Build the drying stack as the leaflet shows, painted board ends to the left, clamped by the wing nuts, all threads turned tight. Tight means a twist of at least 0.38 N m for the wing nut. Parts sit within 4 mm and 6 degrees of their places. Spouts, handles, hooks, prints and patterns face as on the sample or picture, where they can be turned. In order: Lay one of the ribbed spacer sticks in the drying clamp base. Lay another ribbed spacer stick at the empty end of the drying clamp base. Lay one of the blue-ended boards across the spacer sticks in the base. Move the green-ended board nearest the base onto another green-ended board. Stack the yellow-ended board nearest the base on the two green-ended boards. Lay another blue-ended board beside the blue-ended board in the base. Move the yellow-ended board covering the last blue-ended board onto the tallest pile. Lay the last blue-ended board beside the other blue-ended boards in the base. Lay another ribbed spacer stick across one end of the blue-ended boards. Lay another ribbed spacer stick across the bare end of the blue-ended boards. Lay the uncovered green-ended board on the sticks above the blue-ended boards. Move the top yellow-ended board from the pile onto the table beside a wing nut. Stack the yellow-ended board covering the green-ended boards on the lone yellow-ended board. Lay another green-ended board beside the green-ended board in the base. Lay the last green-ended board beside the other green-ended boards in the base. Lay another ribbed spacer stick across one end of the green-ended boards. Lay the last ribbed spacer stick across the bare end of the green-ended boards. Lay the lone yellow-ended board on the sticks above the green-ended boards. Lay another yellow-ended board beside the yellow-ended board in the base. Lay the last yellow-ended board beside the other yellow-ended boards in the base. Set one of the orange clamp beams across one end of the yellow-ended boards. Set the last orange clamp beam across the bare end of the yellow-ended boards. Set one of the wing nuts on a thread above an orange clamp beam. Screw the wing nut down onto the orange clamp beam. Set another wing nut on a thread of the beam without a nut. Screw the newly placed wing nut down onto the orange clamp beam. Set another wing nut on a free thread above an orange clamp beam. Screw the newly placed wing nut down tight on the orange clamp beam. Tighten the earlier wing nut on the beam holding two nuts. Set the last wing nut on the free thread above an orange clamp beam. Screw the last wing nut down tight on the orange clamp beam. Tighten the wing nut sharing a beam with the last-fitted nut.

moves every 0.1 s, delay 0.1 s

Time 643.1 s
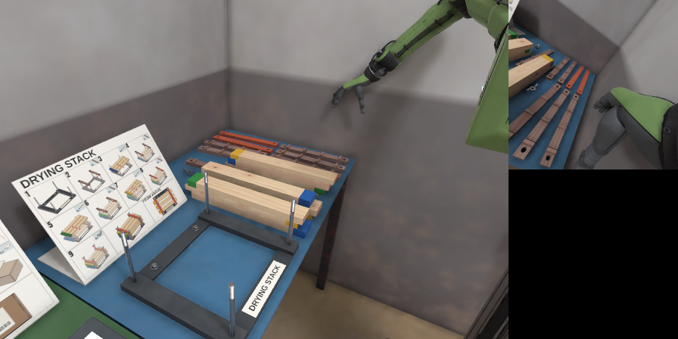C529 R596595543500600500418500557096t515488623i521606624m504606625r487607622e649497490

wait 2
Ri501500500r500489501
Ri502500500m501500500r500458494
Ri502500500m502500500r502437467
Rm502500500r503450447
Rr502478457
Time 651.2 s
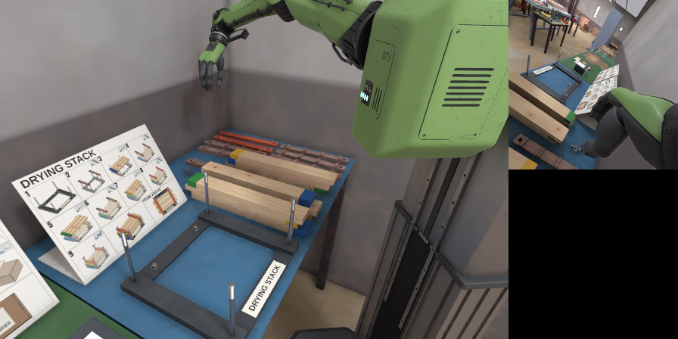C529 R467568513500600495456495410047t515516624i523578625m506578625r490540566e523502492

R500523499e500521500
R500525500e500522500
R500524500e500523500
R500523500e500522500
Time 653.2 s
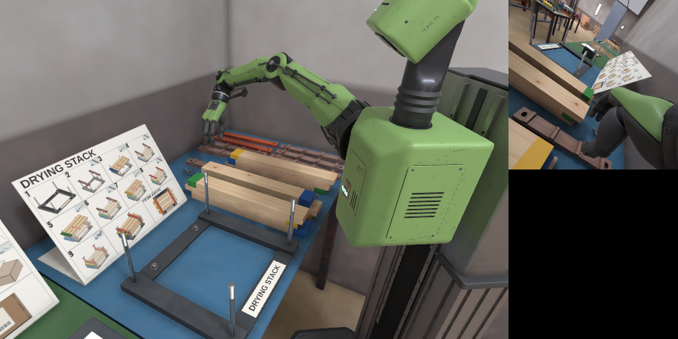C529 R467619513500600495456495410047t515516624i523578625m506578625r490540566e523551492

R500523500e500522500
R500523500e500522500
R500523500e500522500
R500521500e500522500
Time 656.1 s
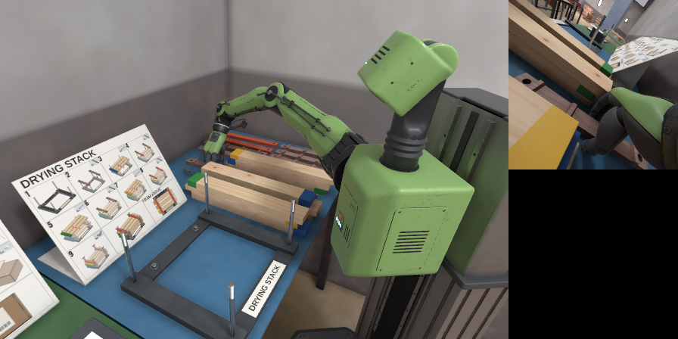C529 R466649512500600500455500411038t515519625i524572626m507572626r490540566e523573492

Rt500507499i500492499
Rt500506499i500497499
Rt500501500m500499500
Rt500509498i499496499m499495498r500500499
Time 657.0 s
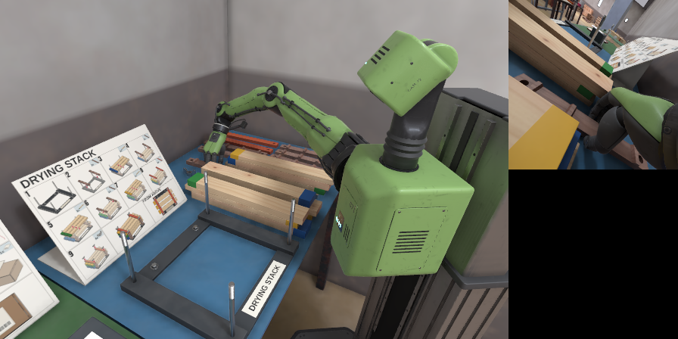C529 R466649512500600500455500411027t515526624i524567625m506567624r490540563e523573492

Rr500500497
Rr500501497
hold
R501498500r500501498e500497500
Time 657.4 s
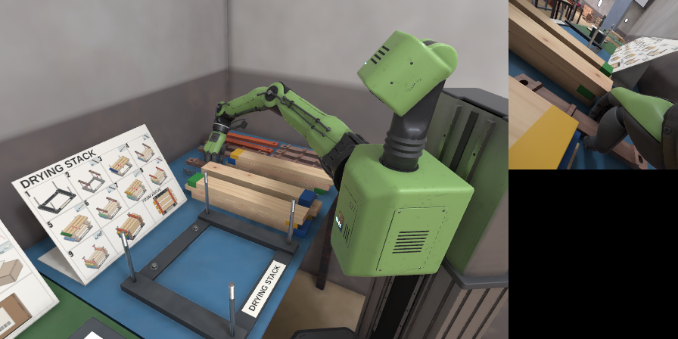C529 R466649512500600500455500411026t515525624i524566625m506567624r490540559e523573492

R501492500e500491500
R500484500r500501498e499483500
R500477499e499479499
R500471499e499477499
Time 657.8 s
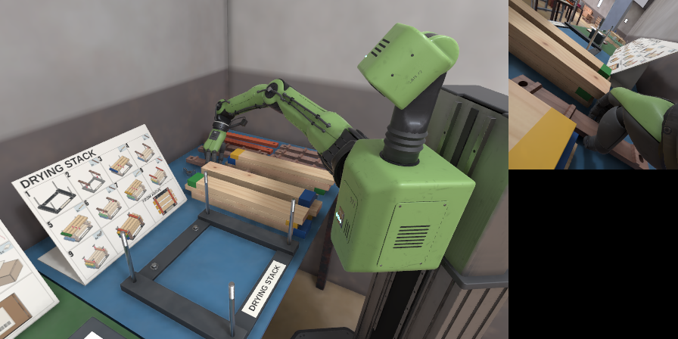C529 R466646512500600500455500411026t515525624i524566625m506567625r490542557e523570492

R500472500e499477499
R500475500501500500500e499477499
R501477499e499478500
R501477499e500478500
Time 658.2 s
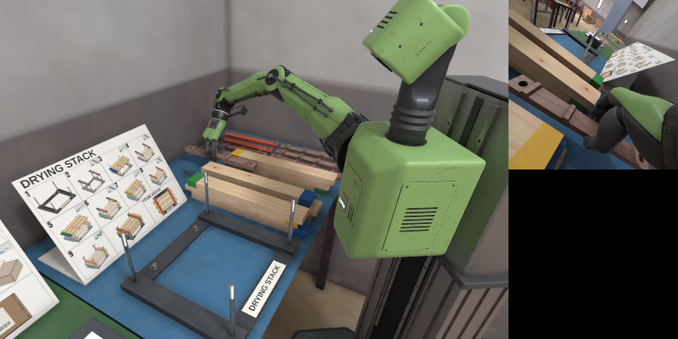C529 R466634513500600500456500410026t515525624i524566625m506567625r490542556e523559492

R501477499e500478500
R501476499e500478500
R501477499e500478500
R500477499e500478500
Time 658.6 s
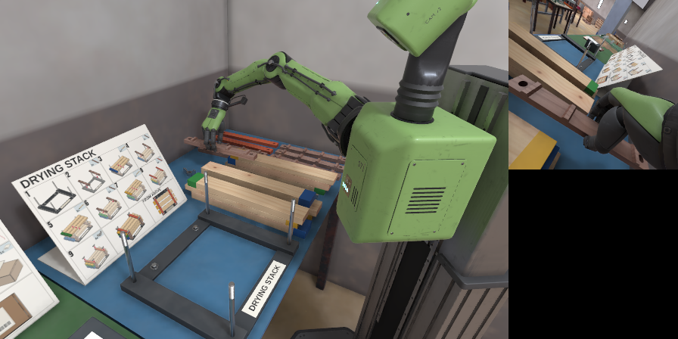C529 R466624513500600500456500410026t515525624i524566625m506567625r490542556e523549492

R501478499e500478500
R501481499e500479500
R501488499e501484500
R500494499
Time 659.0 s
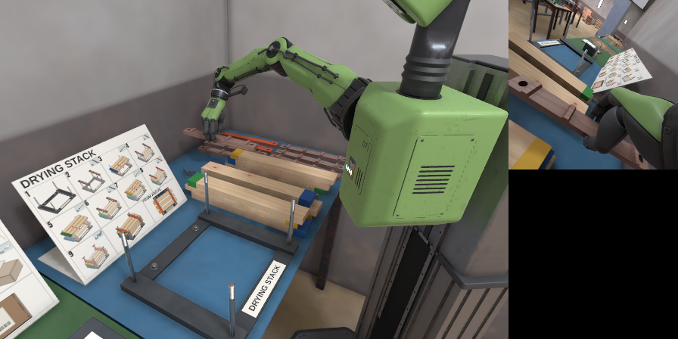C529 R466615512500600500456500410026t515525624i524566625m506567625r490542556e523539492

hold
hold
R498496498499501500500
R496493494498502500500
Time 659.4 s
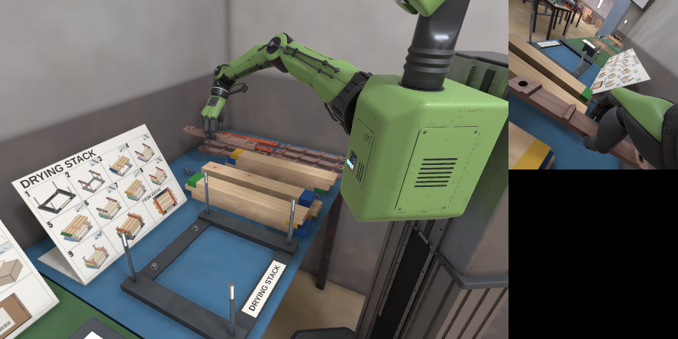C529 R466614512500600500456500410026t515525624i524566625m506567625r490542556e523538492

R488489484496506500500
R480486473495509499500
R474484468495511499500
R472483466496511500500
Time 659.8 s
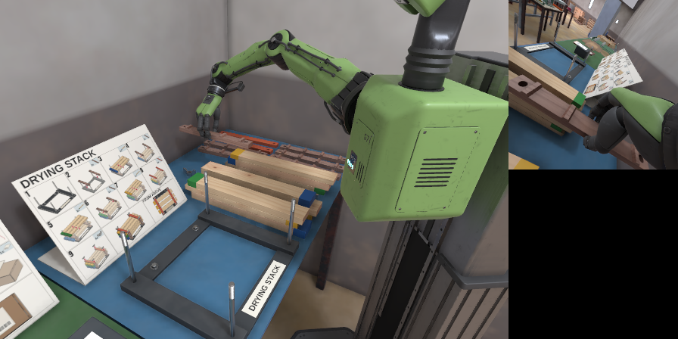C529 R463611508500600496450497413026t515525624i524566625m506567625r490542556e523535492

R472482466498511500500
R472482466499511500500
R473483465500510500500
R476484465500509500500
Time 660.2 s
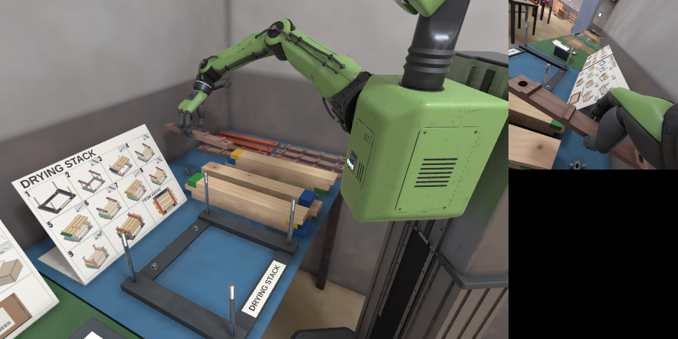C529 R449603491500600492435494424026t515525624i524566625m506567625r490542556e521527489

R482488471500508500500
R488492480500506500500
R495496490
hold
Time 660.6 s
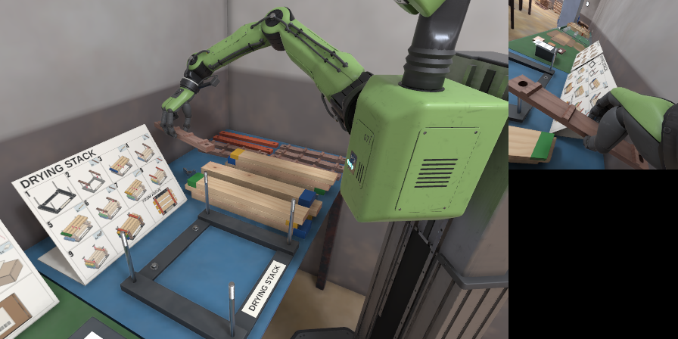C529 R441598480500600492427495432026t515525624i524566625m506567625r490542556e519520485

hold
hold
hold
B496500496
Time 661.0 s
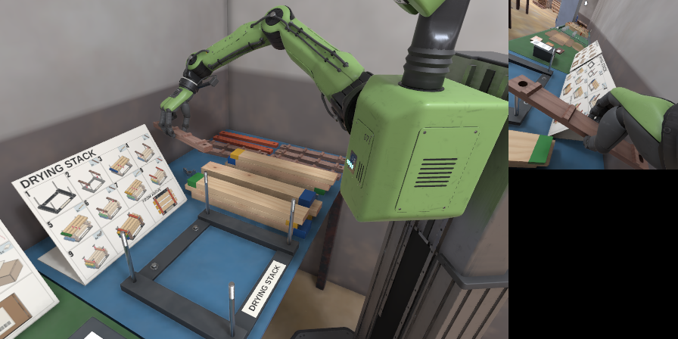C529 R440598479499600492426494433026t515525624i524566625m506567625r490542556e519520485

B486500483
R501499500500500500500 B471501466
R505497502 B458502450
B449503440
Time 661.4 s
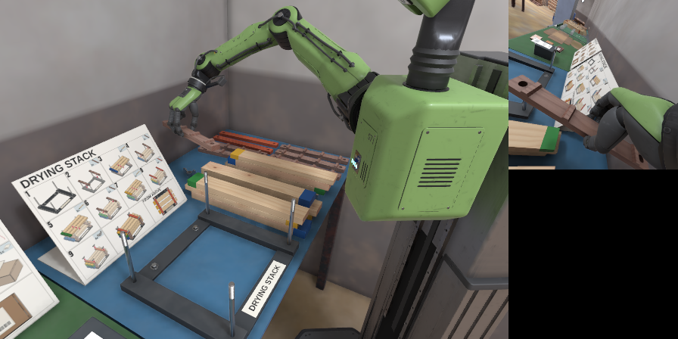C529 R446598483500600492424495435026t515525624i524566625m506567625r490542556e530520488

R504497501 B444503435
B445503436
B451503443
B461502454
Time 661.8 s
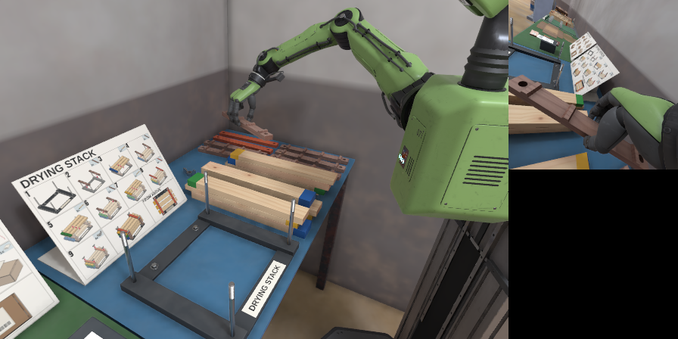C529 R498598508498600493412494452026t515525624i524566625m506567625r490542556e575520495

B474501471
R496501498 B489500489
R494502498 B496500505
R494502499 B495500518
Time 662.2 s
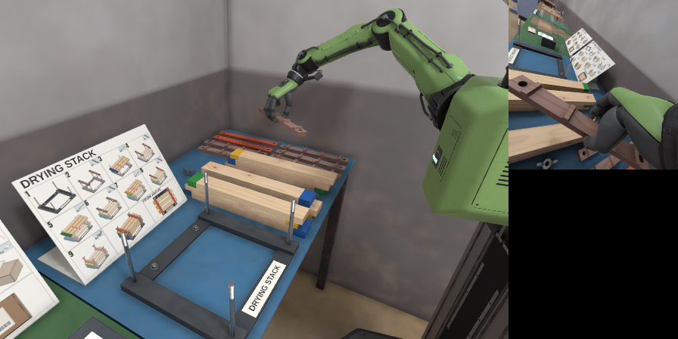C529 R524597516496600493408494461026t515525624i524566625m506567625r490542556e600520496

B488500531
R502497498 B483500542
B478499552
R499499498t504520495i498488497m500492497r500501500 B474499562
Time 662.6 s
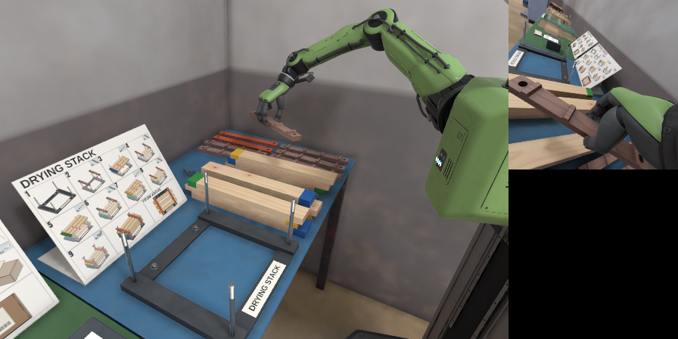C529 R516598506498600493412494454026t515525624i524566625m506567625r490542556e593520492

B471499569
R500499499 B470498574
B469498578
B468498579
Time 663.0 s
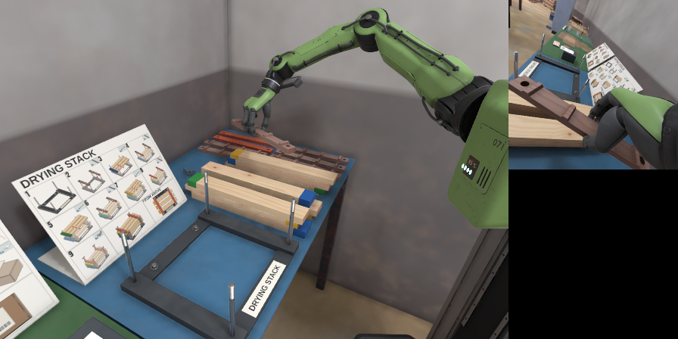C529 R503598481499600492422495437026t516525624i524567626m507567624r490543556e582520483

B468498578
B469498576
B472498570
Rt501520494i498487496 B475498562
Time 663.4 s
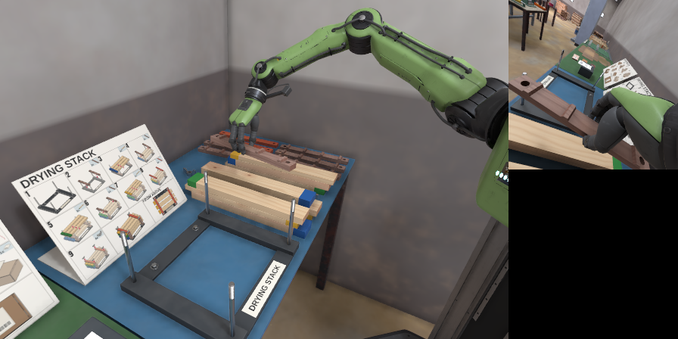C529 R496598453501600493437495423026t516525624i524567626m507567624r490543556e571520469

B478499553
B482499542
R500500501 B487499530
R500500501 B493499518
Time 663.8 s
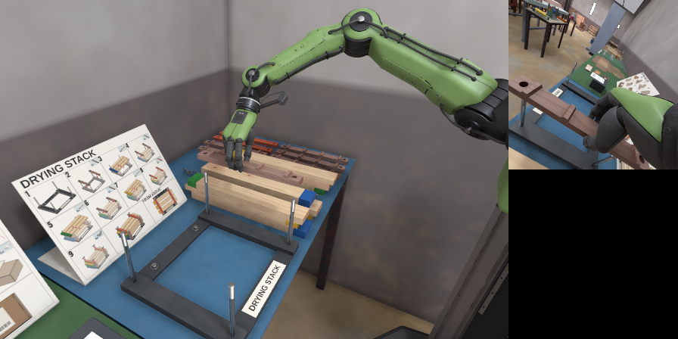C529 R494598427502600493451495413026t515525624i524566626m507567624r490543556e566520458

R499500501
R499500501
hold
hold
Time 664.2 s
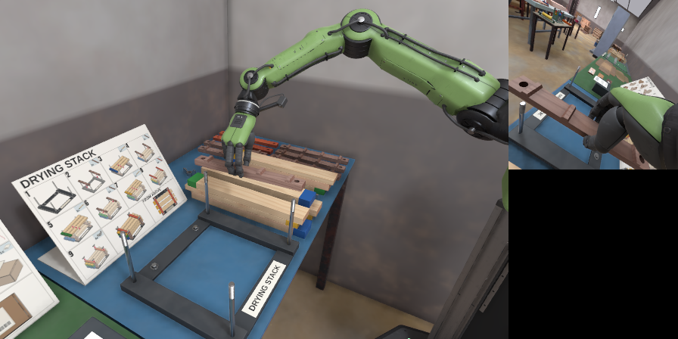C529 R494598421502600493455495411026t515525624i524566626m507567624r490543556e565520455

hold
hold
hold
R500507502500502500500
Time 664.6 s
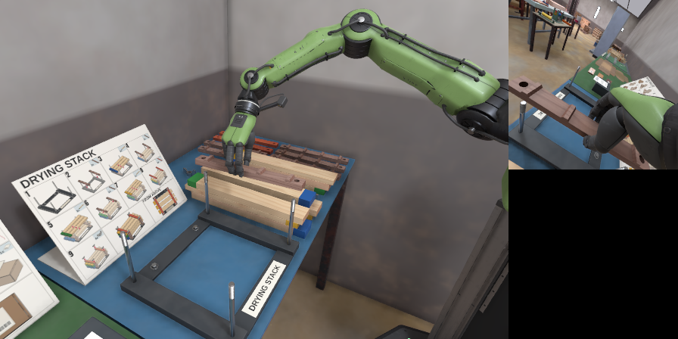C529 R494598421502600493455494411026t515525624i524566626m507567624r490543556e565520456

R501515504501503500500
R501517503502502500500
R500514501503501501500
hold
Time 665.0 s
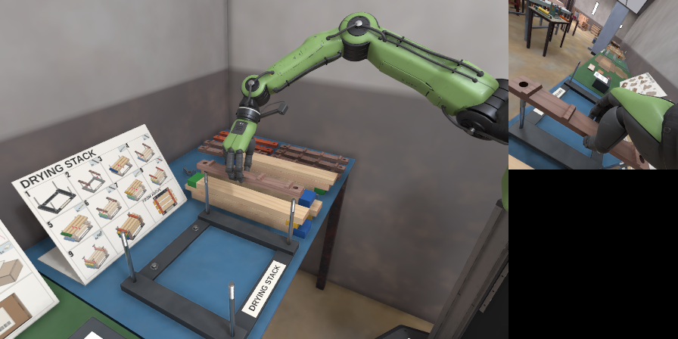C529 R494603423502600495453496412026t515525624i524566626m507567624r490543556e565522456

R500501499501500500500
hold
hold
R500500500
hold
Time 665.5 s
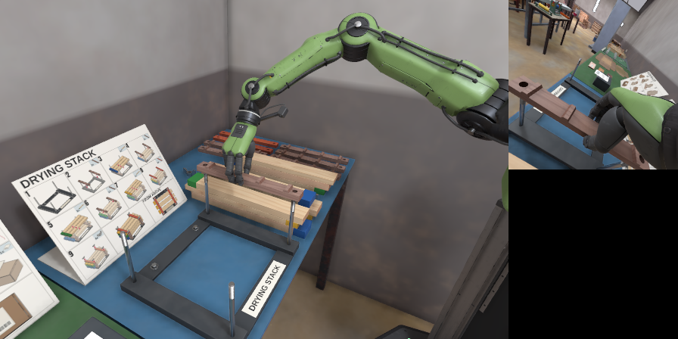C529 R494605423502600496453497412026t515526624i524566626m507567624r490543556e564522455

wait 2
R500501500
R500503499501500499500
R500505499502500499500
R500505499502500500500
R500506499502500500500
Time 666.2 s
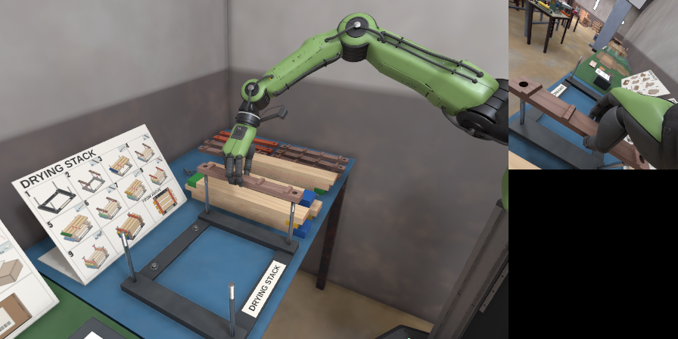C529 R494606423502600498452499412026t515526624i524566626m507567624r490543556e563522455

R500506499502500500500
hold
hold
hold
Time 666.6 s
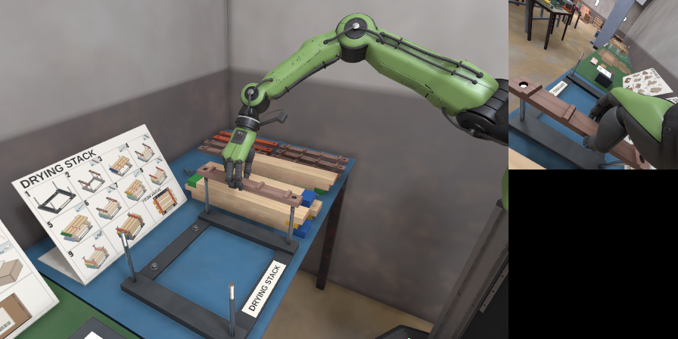C529 R494608423502600500452501412026t515526624i524566626m507567624r490543556e562522453

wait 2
R500501500
R500506500e499506499
R501513500e500514499
R500519500e499519499
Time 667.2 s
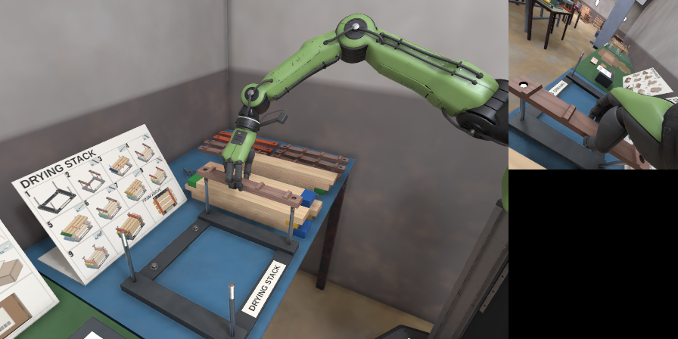C529 R494610423502600500452501412026t515526624i524566626m507567624r490543556e562523453

R499524500e499522499
R500527499e499523499
R500525499e499523499
R499523499e499522499
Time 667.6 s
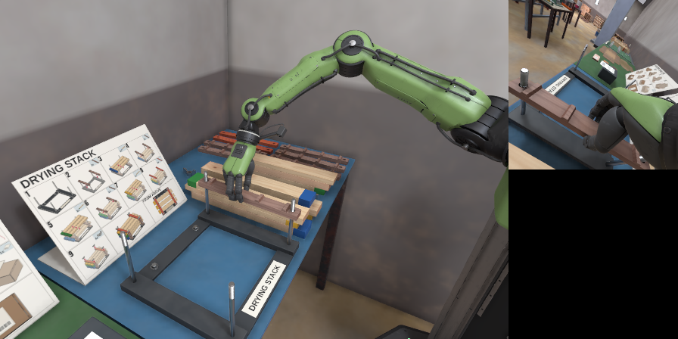C529 R494620423502600501452502412026t515526624i524566626m507567624r490543556e562533453

R499523500e499522499
R500522499e499522499
R499523500e499522499
R499522499e499522499
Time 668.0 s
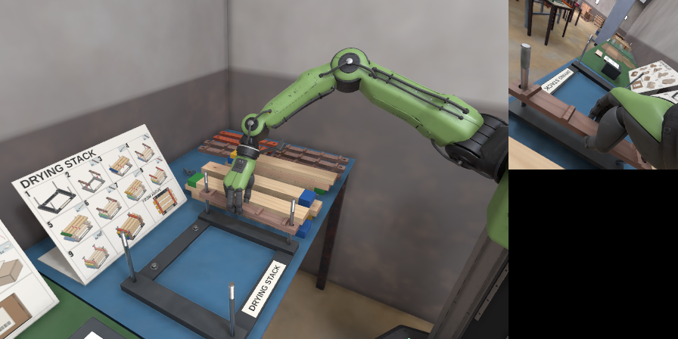C529 R494629423502600501452502412026t515525624i524566626m507567624r490543556e562543453

R500523499e499522499
R499522499e500522499
R500519500e500521499
R500513500e500517499
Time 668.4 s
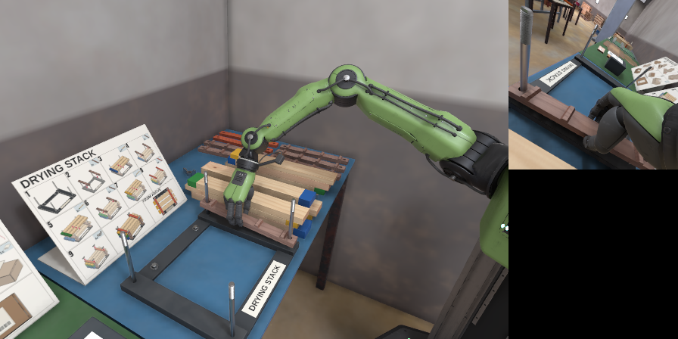C529 R494640423502600501452502412026t515525624i524566626m507567624r490543556e562553453

Re501509499
R500501500
hold
hold
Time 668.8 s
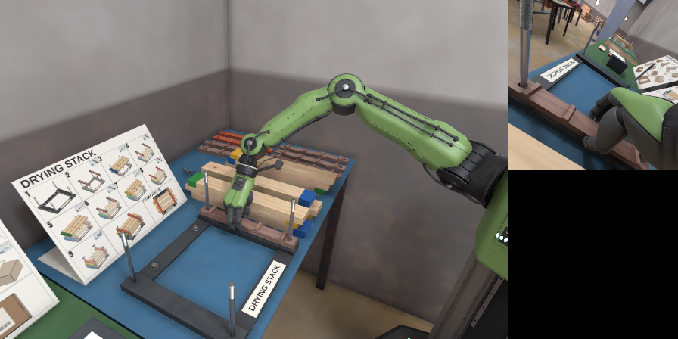C529 R494643423502600500452501412026t515525624i524566626m507567624r490543556e562557453

hold
Rt502512497i499492498m499495498
Rt500502500i500499500m500499500
Rt500499500i500501500m500501500
Rt500498500i500503500m500503500
Rt500497500i500504500m500504500
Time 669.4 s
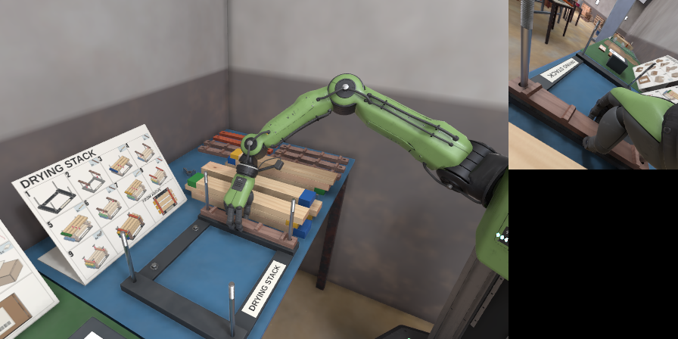C529 R494643423502600500452501412029t515523625i524567626m506567625r490543556e562557454

Rt500496500i500507500m500505500r500499501
Rr500499505
Rt500499500i500503500r500499505
Rr500499505
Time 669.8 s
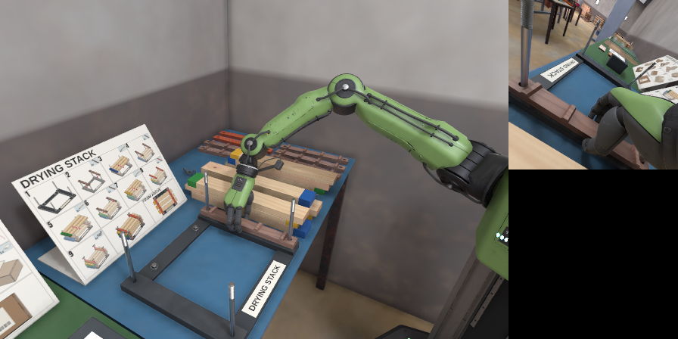C529 R494644423502600500452501412037t515520625i524573626m506572625r490542557e562557454

Rm500501501r500499505
Rr500499504
Rr500499503
hold
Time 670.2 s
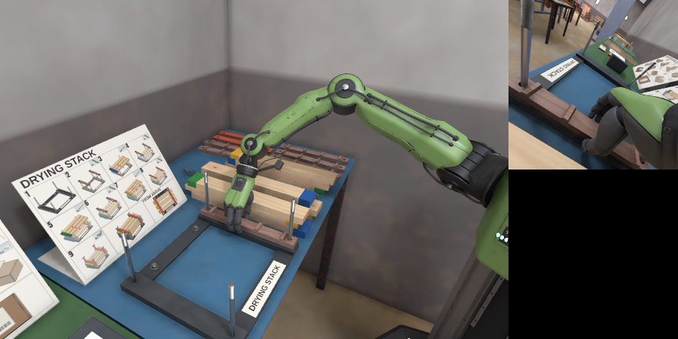C529 R494644423502600500452501412039t515520625i524574626m506574625r490541564e562557454

hold
R500491500498499499500
R500481500496499498500
R499474501496499498500
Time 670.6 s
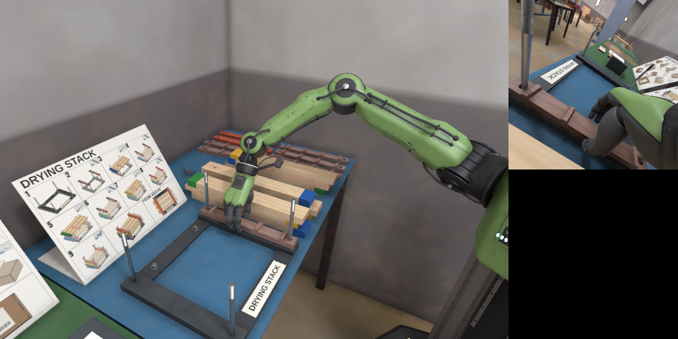C529 R494641423503600498453500412039t515520625i524574626m506574626r490540566e563557454

R499472503496499498500
R499475507496499498500
R500481513496499498500
R502486522496499497500
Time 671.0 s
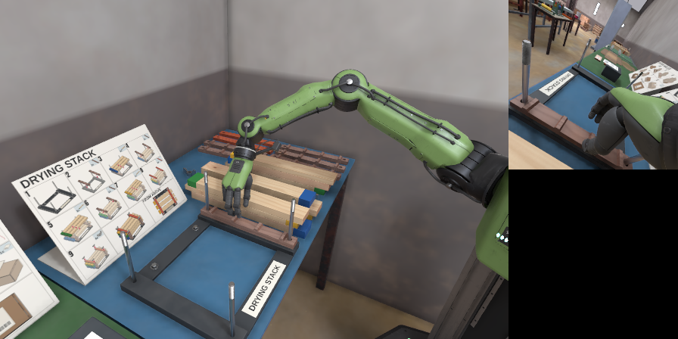C529 R494630425506600492454496411039t515520625i524574626m506574626r490540566e565555455

R504490530496499497500
R506494539496498498500
R509498546497496499500
R512500549498494501500
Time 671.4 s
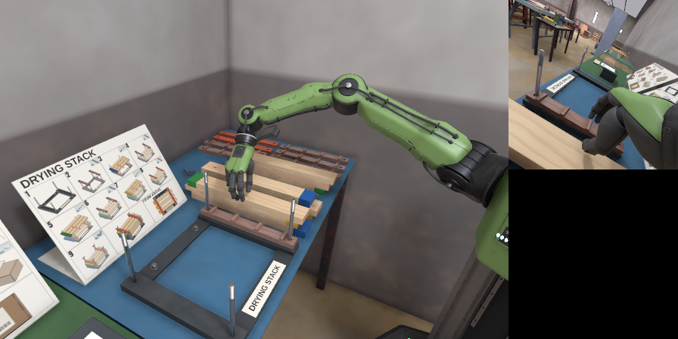C529 R496626439509599486456492410039t515520625i524574626m506574626r490540566e567559460

R514500549499493502500
R515499549501492503500
R516497548503491503500
R518497547505491503500
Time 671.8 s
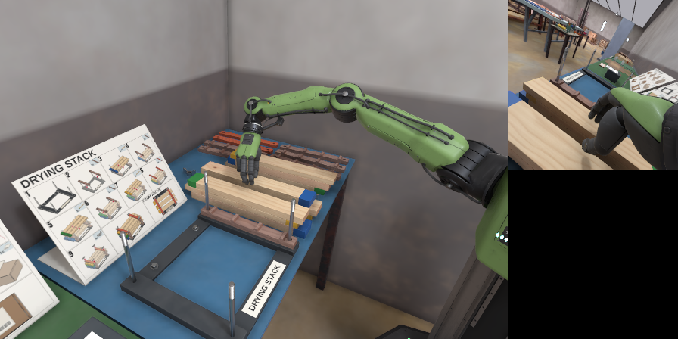C529 R501626458507599486465489407039t515520625i524574626m506574626r490540566e568566465

R518498544505491503500
R515501534504494503500
R510503521503497502500
R505502510
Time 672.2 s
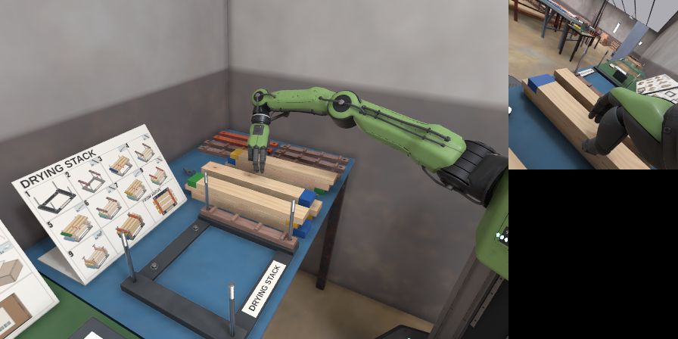C529 R509626477503600492476493403039t515520625i524574626m506574626r490540566e569572467

hold
hold
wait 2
B500500499
B499500490
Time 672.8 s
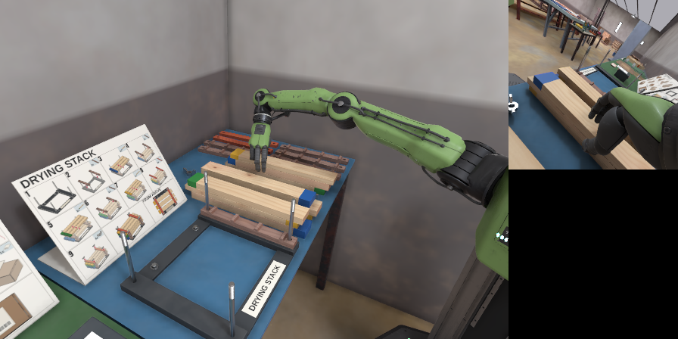C529 R510626479503600493477494403039t515520625i524574626m506574626r490540566e569573467

B497500474
R502500501 B494500455
R503499503 B492500441
B491501433
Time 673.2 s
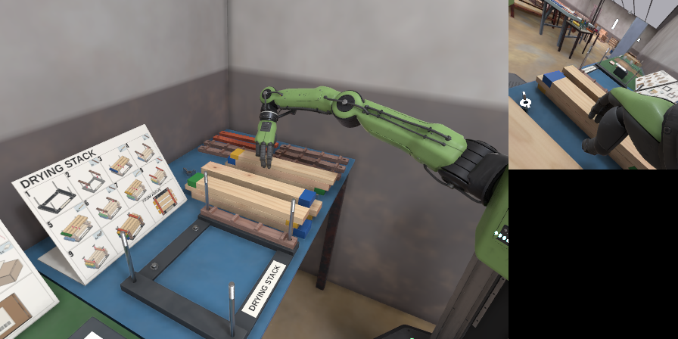C529 R515626485503600493473495404039t515520625i524574626m506574626r490540566e576573473

B491501432
R500500499 B491501439
B493500451
B495500467
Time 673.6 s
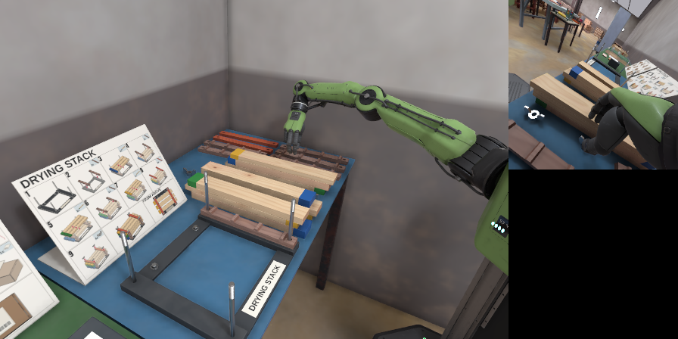C529 R545626515501600493454494411039t515520625i524574626m506574626r490540566e599573489

R498500498
R497500497
hold
hold
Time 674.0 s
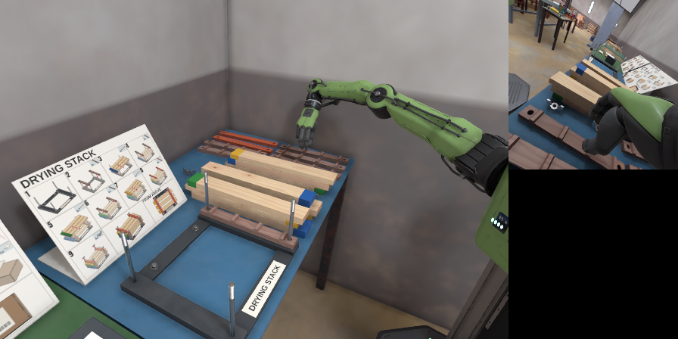C529 R555626522501600492449494414039t515520625i524574626m506574626r490540566e607573493

hold
hold
R500502499
R500514499501500500500
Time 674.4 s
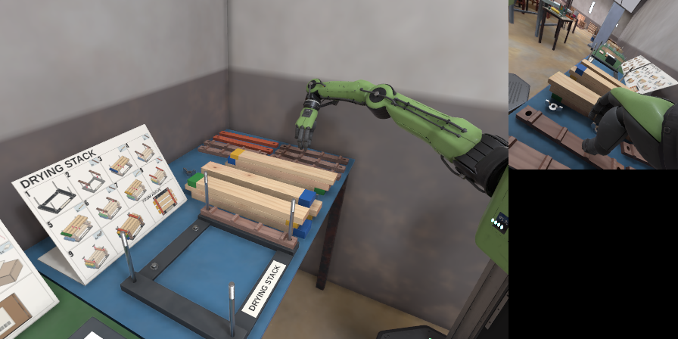C529 R554626521501600493449494414039t515520625i524574626m506574626r490540566e606573492

R500527499502500500500
R500536498502500500500
R500538498503501500500
R501530499503501501500
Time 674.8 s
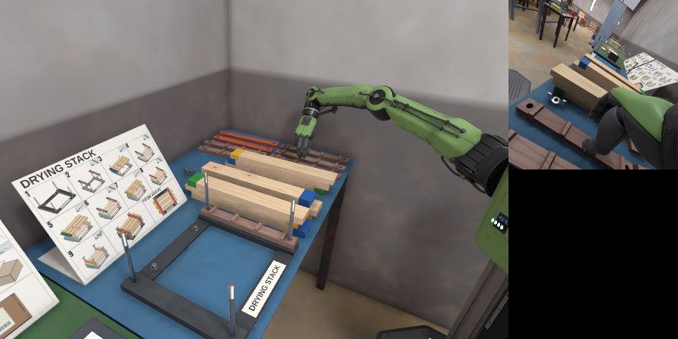C529 R554636521501600495449496414039t515520625i524574626m506574626r490540566e607575493

R501520499
R500515499502500501500
R499513500
R500508500501501500500e501501501
